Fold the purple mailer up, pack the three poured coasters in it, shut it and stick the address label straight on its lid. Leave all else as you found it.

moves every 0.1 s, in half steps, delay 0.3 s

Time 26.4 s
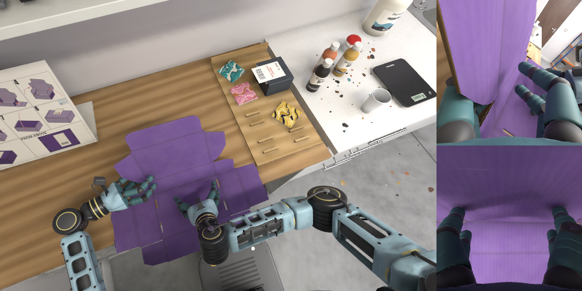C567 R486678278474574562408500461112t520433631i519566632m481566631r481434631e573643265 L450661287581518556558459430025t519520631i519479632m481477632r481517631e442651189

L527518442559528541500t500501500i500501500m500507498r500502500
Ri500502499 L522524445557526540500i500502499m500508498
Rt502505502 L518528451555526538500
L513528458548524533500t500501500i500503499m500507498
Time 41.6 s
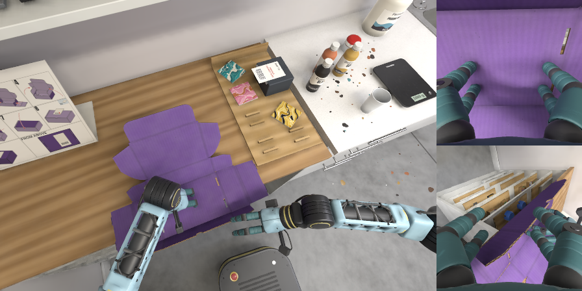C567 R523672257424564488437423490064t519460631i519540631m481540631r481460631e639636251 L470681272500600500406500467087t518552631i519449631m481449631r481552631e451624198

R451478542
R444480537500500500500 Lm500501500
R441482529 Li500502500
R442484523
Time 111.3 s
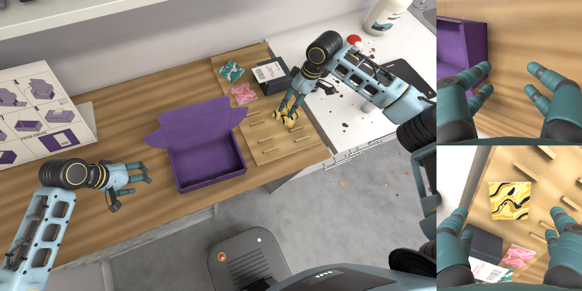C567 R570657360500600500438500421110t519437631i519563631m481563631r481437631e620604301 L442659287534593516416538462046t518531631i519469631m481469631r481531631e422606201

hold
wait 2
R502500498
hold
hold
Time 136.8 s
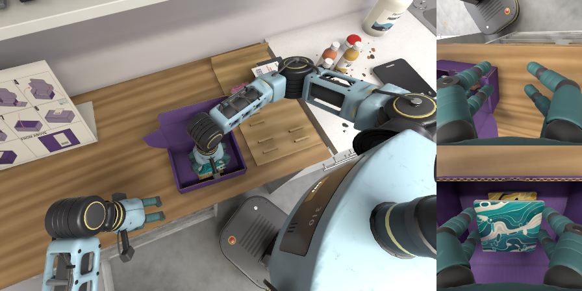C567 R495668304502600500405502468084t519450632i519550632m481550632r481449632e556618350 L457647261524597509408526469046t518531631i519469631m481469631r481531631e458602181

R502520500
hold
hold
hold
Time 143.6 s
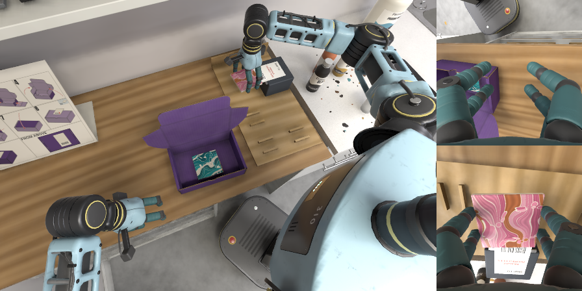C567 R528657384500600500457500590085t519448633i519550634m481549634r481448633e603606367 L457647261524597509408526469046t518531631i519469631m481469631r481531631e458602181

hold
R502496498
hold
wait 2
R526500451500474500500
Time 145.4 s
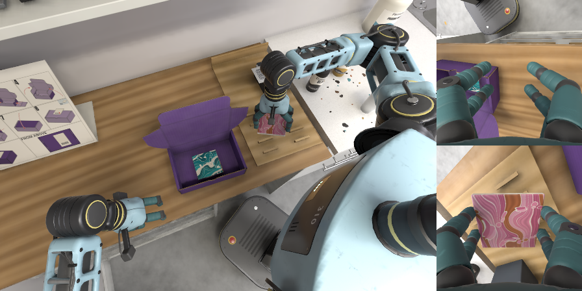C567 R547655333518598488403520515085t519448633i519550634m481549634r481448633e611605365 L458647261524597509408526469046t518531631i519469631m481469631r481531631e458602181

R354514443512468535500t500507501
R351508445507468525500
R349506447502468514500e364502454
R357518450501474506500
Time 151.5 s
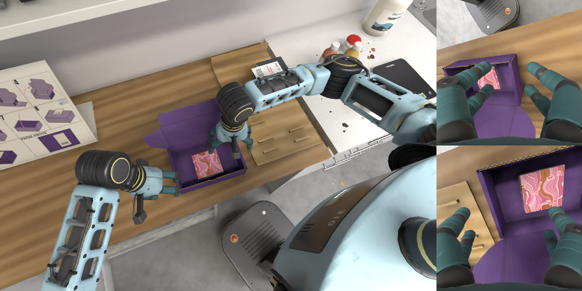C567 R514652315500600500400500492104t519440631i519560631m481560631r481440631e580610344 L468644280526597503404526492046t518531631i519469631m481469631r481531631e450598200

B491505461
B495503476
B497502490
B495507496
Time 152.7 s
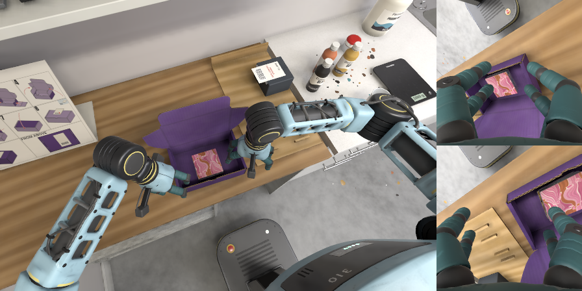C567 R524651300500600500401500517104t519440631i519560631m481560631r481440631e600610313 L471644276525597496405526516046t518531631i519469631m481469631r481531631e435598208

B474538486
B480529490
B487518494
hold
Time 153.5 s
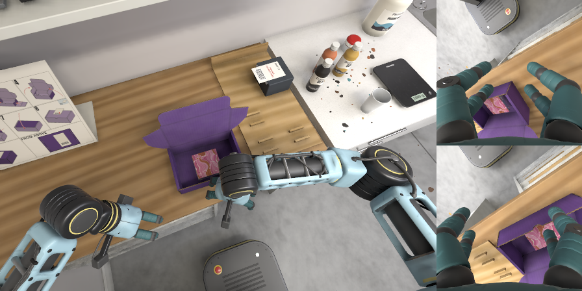C567 R512652275500600500403500523104t519440631i519560631m481560631r481440631e588610280 L457644255525597495406526522046t518531631i519469631m481469631r481531631e415598189

hold
hold
hold
hold
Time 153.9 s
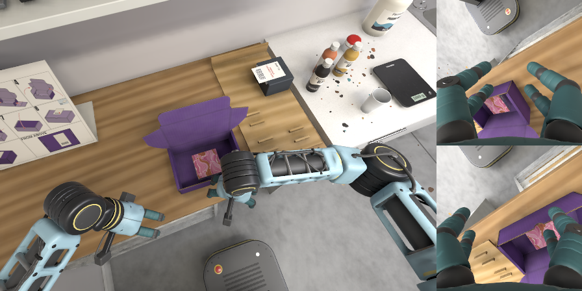C567 R512652276500600500403500523104t519440631i519560631m481560631r481440631e587610281 L458644256525597494406526522046t518531631i519469631m481469631r481531631e416598188

hold
hold
R504498500500498500500 L500498504502504500500t500499500i500501500m500501500r500499500
R514492518502482504500t500502501i500497501m500497501r500503501 L488490538510520499500t500497500i500504500m500504500r500496500
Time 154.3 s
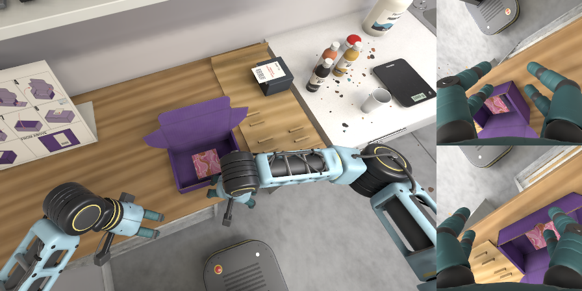C567 R512652276500600500403500523104t519440631i519560631m481560631r481440631e587610280 L458644256525597494406526522046t518531631i519469631m481469631r481531631e416598188

R525486541507466505500t500506501i500491502m500491502r500509502 L475482577520538498500t500492498i500512498m500511498r500488498
R535482556509454507500t500504500i500496500m500496500r500504500 L467474609528550497500t500495500i500505500m500505500r500495500
R538480562509448509500t500507499i500493499m500493499r500503499 L464472621532556496500t500495499i500507499m500507499r500493499
R538480562509446509500t500502499i500500499m500500499r500501499 L462472621532558498500t500489498i500515496m500515497r500485496
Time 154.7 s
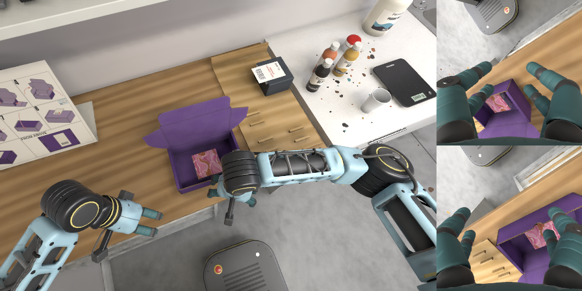C567 R513651277499600501402499518102t519441632i519559632m481559632r481441632e588610281 L456643259526597496408526529043t518530631i519470631m481470631r481529631e416598189

R537478560509446509500t500503499i500493499m500494499r500507499 L460472620534558498500t500501501i500499501m500499501r500502501
R537478560509448507500t500504500i500497500m500497500r500504500 L460472620534560498500t500503501i500496501r500505501
R538480562509448507500t500505500i500491500m500491500r500509500 L460472622536560498500e549484591
R540480562509448507500t500505500i500496500m500496500r500504500 L460472624536562498500e562474595
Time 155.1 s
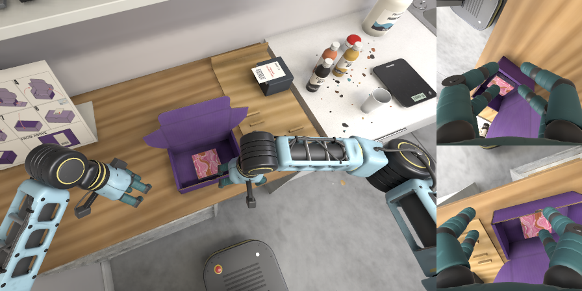C567 R518648288493600505401494488090t519447631i519553632m481553632r481446632e596607282 L449639280528596503423521560022t519520630i519482629m481482629r481518629e419600202

R540480562509446509500t500505500m500491500r500509500 L464474617536560498500e572464596
R540478562509446509500t500505500i500497500m500497500r500504500 L475482581528544501500
R538478562509446509500t500505500i500491500m500496500r500504500 L489488542
R537480560509448509500t500505500i500496500m500496500r500504500
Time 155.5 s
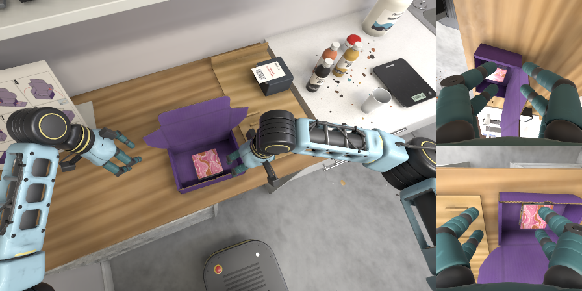C567 R524645299487599506410491458078t519452631i519546632m481547632r481453631e605604282 L441634300533594510450508586034t519525631i519475631m481476631r481525631e427598217

R535478558509448509500t500505500i500492500m500491500r500509500
R535480560511448507500t500505500i500496500m500496500r500504500
R536480562511446507500t500505500i500490500m500492500r500509500
R538480564511446509500t500505500i500496500m500496500r500505500
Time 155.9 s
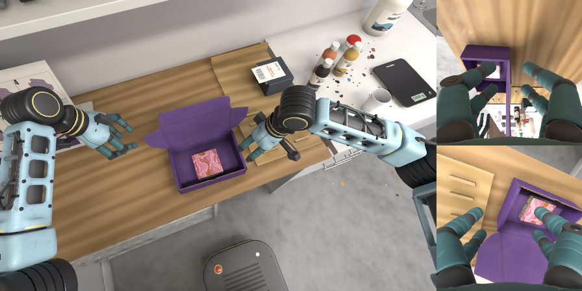C567 R530641310479598505428489431067t519458631i519541632m481542632r481458631e611602281 L439633308535593514464500593034t519525631i519475631m481475631r481525631e433594226

R536480562509446509500t500510500i500495500m500495500
R533480561509448509500t500505500i500495500m500495500r500505500
R525482555509448509500t500505500i500494500m500494500r500505500
R512484551511448509500t500505500r500505500
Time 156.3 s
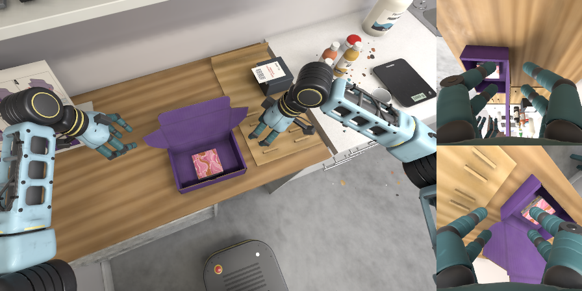C567 R535638321473596503454490412054t519464631i519534632m481535632r481466632e614601280 L439633309534593514463499593034t519525631i519475631m481475631r481525631e433594226

R501488546511446509500t500505500i500494500m500494500r500506500
R493488543511446509500t500503500i500495499m500495499r500505499
R489490542511448509500t500507498i500487497m500487497r500512497
R487490542511448509500t500501500i500499500m500498500r500502500
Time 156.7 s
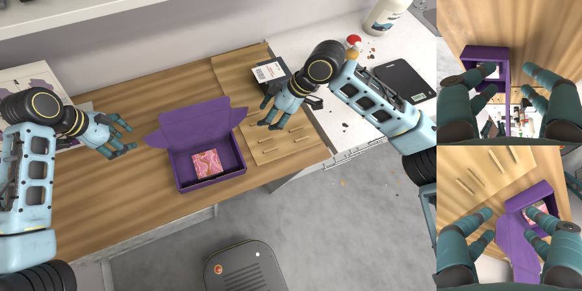C567 R539635331468595498484492402042t519472631i519529632m481529632r481471632e613600281 L439633309534593514463499593034t519525631i519475631m481475631r481525631e433594226

R488492538511450507500i500501500m500501500
R493492525509464505500r500496501
hold
Rm500501500
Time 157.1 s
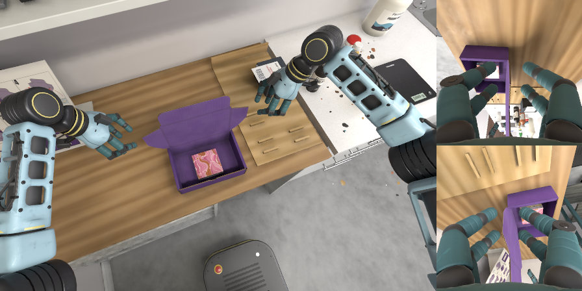C567 R537634338464593492515498401029t519476630i519522631m481522631r481478630e605598283 L439633309534593514463499593034t518525631i519475631m481475631r481525631e433594226

R502498498
hold
hold
L502500498
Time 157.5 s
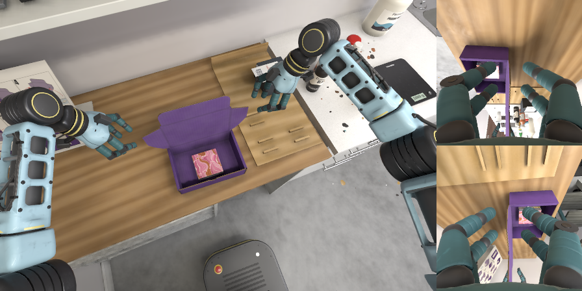C567 R536633341463593490527501404034t519475631i519525631m481525631r481475631e599596284 L439633309534593514463499593034t519525631i519475631m481475631r481525631e433594225

hold
R500498496
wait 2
R481510492498500500500 L521508504
R462520486e468498504 L539520509498500498500
R446528482498500498500 L554528516
R441530481498500498500 L559530519
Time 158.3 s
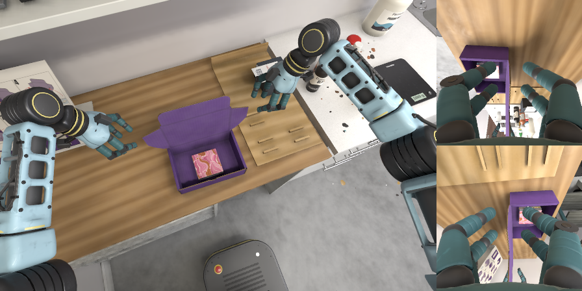C567 R536633341464593491527501404035t519475631i519525631m481525631r481474631e599596284 L439633309534593514463499593034t519525631i519475631m481475631r481525631e433594226

R441530479 L559530519498500500500
R443528481498504500500t500501500r500501500 L556528517498496500500t500499500m500501500r500499500
R460518483500526500500t500504499i500494499m500494499r500506499 L543520509498476500500t500495499i500507498m500507498r500493498
R476510487500550500500t500505500i500495500m500495500r500505500 L529510503498452500500t500495500i500504500m500505500r500496500
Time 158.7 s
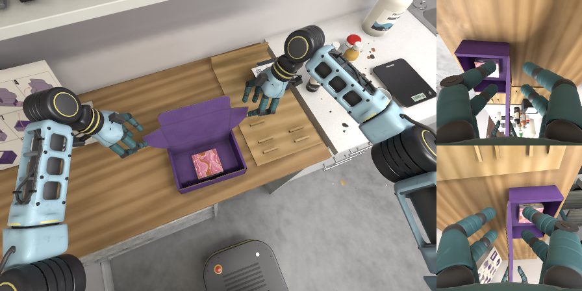C567 R528637339464593489527499404035t519475631i519525631m481525631r481474631e594596284 L446637311535593513463501593034t519525631i519475631m481475631r481525631e436596228

R488502487500566500500t500505500r500505500 L518500498500434500500t500495500i500504500r500496500
R493498489500570500500t500501500i500498500m500498500r500502500 L515498494502430500500t500498500i500503500m500503500r500497500
R496498486500564500500t500506499i500491498m500491498r500509498 L513498490502436500500t500491497i500514496m500514496r500486496
R500500484502554500500t500505500i500496500m500496500r500505500 L511498487502448500500t500496500i500504500m500504500r500496500
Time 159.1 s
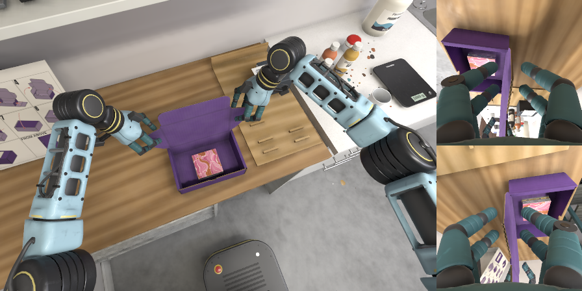C567 R520641336464593493515498401029t519478631i519522631m481522631r481478631e592599283 L454641315533593516453502588027t519522631i519478630m481479630r481522630e438599229

R504500481502542502500t500502500i500496500m500496500e528502499 L508498483502458500500t500499501i500503501m500500501r500497501
R507500477504536502500t500501500m500499500r500501500 L508498479504462500500t500498500i500502500m500506499r500497500e477500475
R505500471504544502500t500505497i500493497m500492497r500507497 L513500474504456500500t500488495i500516493m500520491r500484493
R500500466504556502500t500510496i500487495m500486494r500513494 L519500472504444500500t500479490i500527485m500531483r500473485
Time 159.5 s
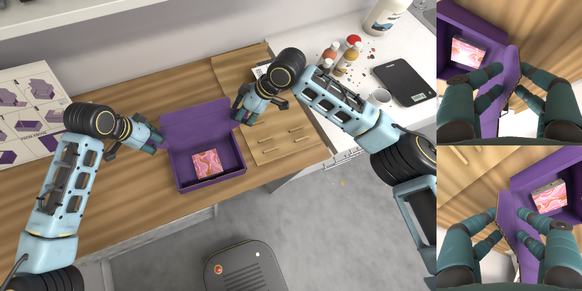C567 R519641335464593507477499403018t519482631i519516630m481516630r481484630e598601283 L456641314524593528423501564014t519517630i519487629m481484630r481514629e432601223

R496500466502568504500t500511496i500486494m500485494r500513494 L523500473504434500500i500524486m500530483r500476486
R492500467502574504500t500510497i500489496m500484494r500511496 L525500477506426499500t500483493i500517491m500527485r500482490
R491500471502576504500t500509497i500493497m500484493r500507497 L528500483506424499500t500485494i500514493m500525487r500483491
R487500473502576504500m500484493 L529500487506424497500t500486494i500513493m500524487r500484491
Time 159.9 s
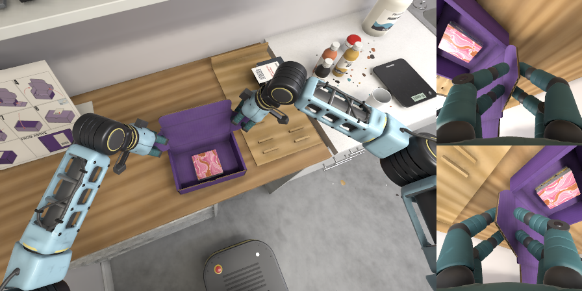C567 R520641331467592519453501412012t518483630i519511629m481516630r481489628e604601283 L457641311515592535410499543000t518512629i519497625m481489629r481504626e428602218

R483500478503576506500t500503500i500502501m500491497r500500501 L529500493506424497500t500487494i500513493m500523487
R482500482503576506500t500504499i500499500m500489496r500502500 L528500497505424495500t500489496i500510495m500520490r500487493
R480500484503578506500t500505498i500498499m500488495r500504498 L528502499505424495500t500491496i500508496m500517491r500489494
R480500486503574506500t500506497i500495497m500487494r500508495 L526502499506428497500t500492497i500507497m500516492r500490495
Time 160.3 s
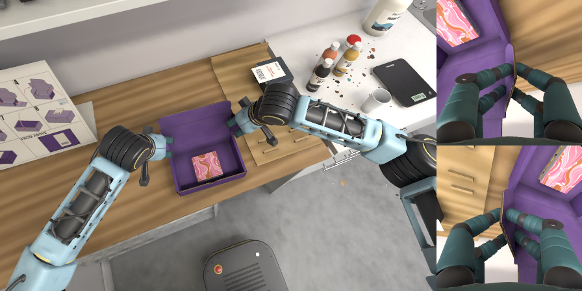C567 R518641327477591533420501440000t519488629i519503626m481512629r481496626e602602283 L461641308499591541400498501000t518511629i519497626m481490629r481504627e428603217

R487500489502552504500 L520502500504448498500t500493497i500506497m500514493r500492495
R493500493502528504500t500505498m500488495r500508496 Lt500494498i500505498m500513494r500492496
Rt500503499i500498499m500492496r500506497 Li500504498m500512494
Rt500504499i500496498m500491496r500508496 L504500498t500495498m500511495r500492496
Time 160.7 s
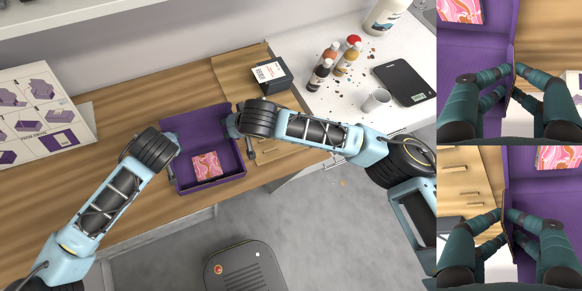C567 R515642324491590542402499480000t519488629i519503626m481511629r481495627e594603283 L465641307483590539409501458000t519511629i519497626m481490629r481505627e433604223

Rt500505498i500495497m500490495
Rr500509495 Lt500495498
Rt500505498
Rm500490496
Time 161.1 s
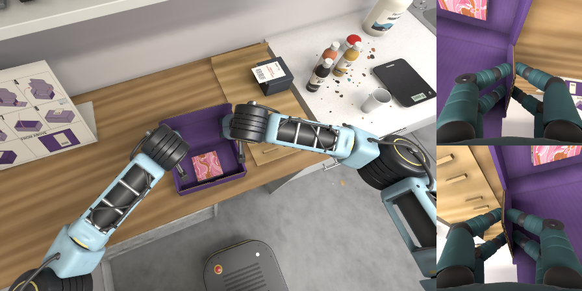C567 R514642323495590543400498492000t519488629i519504626m481510629r481495626e591604283 L466641307478590538415502447000t519511629i519497626m481490629r481505627e435604225

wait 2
R511496509500472498500t500502500i500497499m500495498r500505498e524492501 L488500499498528502500t500498499i500502499m500505498r500496498
R522496516498442496500t501500500i500499500m500500499r500501500e547488503 L474498501496556502500t500501500i500501500m500499500r500500501
R526496517497420494500t500498500i500502500m500502500r500498500 L470498500494578503500t500502500i500498500m500498500r500502500
R526498513497414494500t500496499i500504500m500503499r500495500 L474498499496586502500t500504500i500495500m500496499r500504500
R522498512500412496500t500490500i500514502m500509500r500486502 L478498499496588504500t500511500i500485502m500489500r500514501
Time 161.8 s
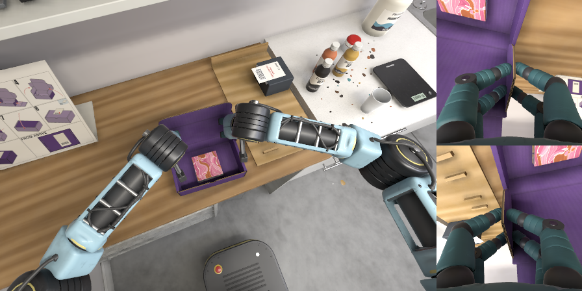C567 R515642324492590542401499484000t519488629i519503626m481511629r481495627e592603283 L465641307481590539411501454000t519512629i519496626m481490630r481506627e434604224

R523496507500414496500t500487501i500517504m500512501r500485503 L477496493498586504500t500513501i500483504m500486501r500515503
R539490491500428498500t500490502i500516505m500511502r500486504 L472492471498574502500i500485504m500489501r500514503e471490461
R559486475500444498500t500496502r500490503 L465486446498558502500t500503501i500490503m500494501r500509502e463488446
R580480458500458498500i500506502m500503501 L460478420500542500500t500500501i500494502r500506502e455484425
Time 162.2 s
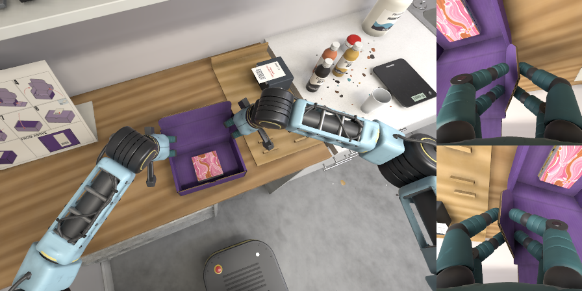C567 R518641327476591533421501438013t519481629i519510627m481517629r481488628e602602283 L461641308500591541400499502014t519519629i519489627m481483630r481512628e428603218

R585474450500474500500i500504501r500496501 L457476412500526498500t500506501i500490501m500493501r500510501
R558468459495508509500 L459484440494494485500i500491501m500493501r500509501
R517464476490542517500 L461494480487464471500i500492500
R487462489485566524500 L465502514481440460500m500496500
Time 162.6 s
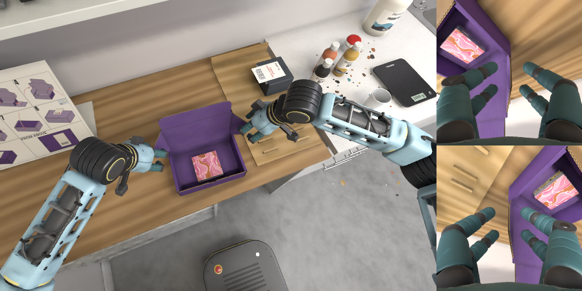C567 R528639323467591524446502416033t519474631i519523631m481525631r481476631e614602280 L456639299512591539406498535033t519526631i519477631m481475631r481524631e422601208

R471460497483574526500 L467508528481432456500
R469460496483578528500 L467506530480428454500
R471456493485578530500 L469504526483428456500
R471456489485578530500e473494511 L471504524483428456500
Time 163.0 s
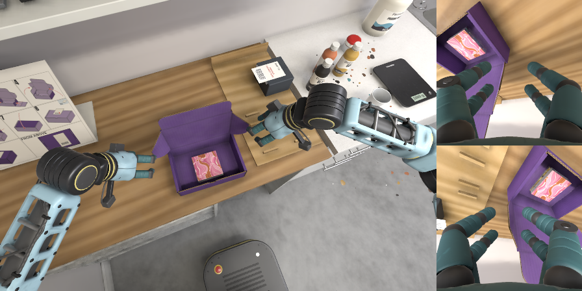C567 R531633319464589527428492431034t519474631i519525631m481525631r481475631e621601278 L449638295520591536402515515048t519532631i519468631m481468631r481531631e419601202

R471456491485578530500e467490514 L471506526483428456500
R469458494485578528500 L469506528483428456500
R469458496485578528500 L469504528483428456500
R469458496485578530500 L471504528483428456500e505502511
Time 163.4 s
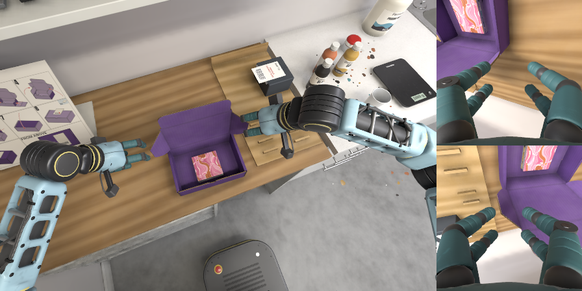C567 R526626318464586535408473471034t519474631i519525631m481525631r481475631e618601279 L444639300529588537413540472048t519532631i519468631m481467631r481532631e421602204

R471456493485578530500 L473504523483432458500
R471456493485578530500 L482502516488452469500
R471456493485578528500
R469458496485578528500
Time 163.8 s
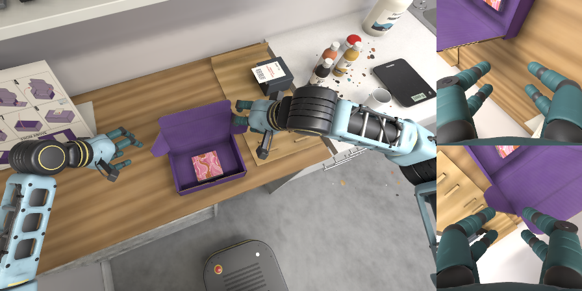C567 R521619318468584543411458517034t519474631i519525631m481525631r481475631e610599282 L439640305536584541446555436048t519532631i519468631m481467631r481532631e422604206

R469458496485578528500
R466460498485578530500
R456462501487574528500 L502498498
R433468512488554520500
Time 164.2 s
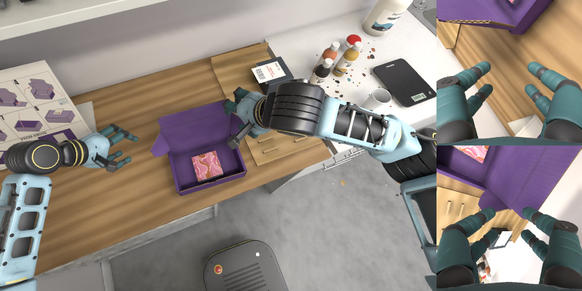C567 R515612317475584548436449557034t519475631i519525631m481525631r481475631e600597284 L437640307537582544463557427048t519532631i519468631m481467631r481532631e422604206

R410476525491530509500
R393486533492512501500
R392498537494502499500
R415518528494500499500
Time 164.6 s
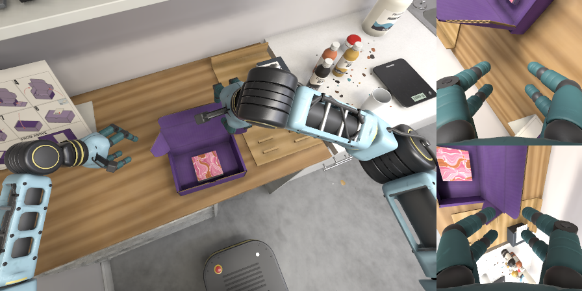C567 R506606318483586549470448580034t519475631i519525631m481525631r481475631e586594284 L437640307537582544462557427048t519532631i519468631m481467631r481532631e422604206

R446534518494498499500
R477532509
hold
hold
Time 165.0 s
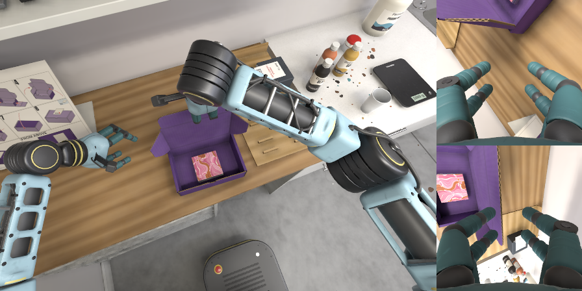C567 R489606324486589544473454584034t519475631i519525631m481525631r481475631e566587278 L436640307537582544462557427048t519532631i519468631m481467631r481532631e422604206

hold
R502500498
R502500498500500500500
hold
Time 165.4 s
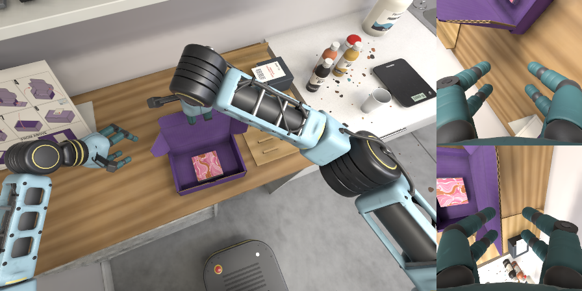C567 R487610325486589543472454585034t519475631i519525631m481525631r481475631e563587276 L437640307537582544462557427048t519532631i519468631m481467631r481532631e422604206

hold
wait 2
L504498498
R506498497 L506498497
L505496495
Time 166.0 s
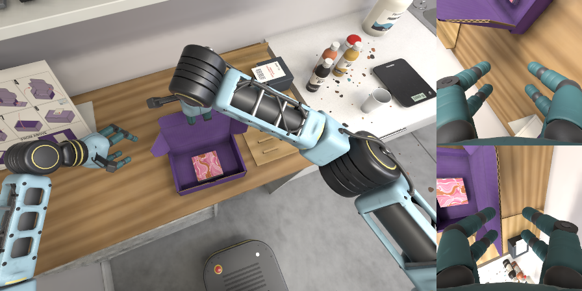C567 R487610325486589543472454585034t519475631i519525631m481525631r481475631e563587276 L437640307537582544462557427048t519532631i519468631m481467631r481532631e422604206

hold
hold
L504498498
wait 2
R506506497t500502500i500498500m500498500r500502500
R506514497498500500500t500506498i500492498m500492498r500508498
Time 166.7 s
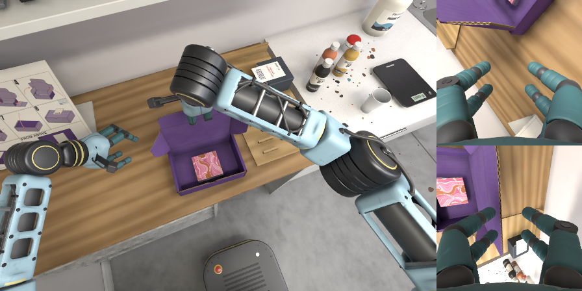C567 R487610325486589543472455585034t519475631i519525631m481525631r481475631e563588277 L437640306537582544462557427048t519532631i519468631m481467631r481532631e422604206

R508520497t500505500i500495500m500495500r500505500
R508520497496500500500t500505500i500495500m500496500r500505500
R508520497t500503501i500497501m500497501r500503501
R507522495496500498500t500504500i500497500m500497500r500503500
R507522495t500503499i500495499m500496499r500505499e504504502
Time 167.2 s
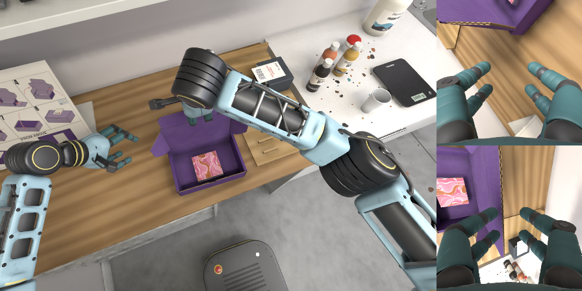C567 R487612324486589543472455585025t519479630i519520630m481521630r481479630e564589277 L437640306537582544462557427048t519532631i519468631m481467631r481532631e422604206

R507520495498502498500t500504500i500496500m500496500r500504500
R506512497t500504500i500496500r500504500
R504506498i500496501m500497501r500504501
Rt500504500i500496500m500496500r500504500
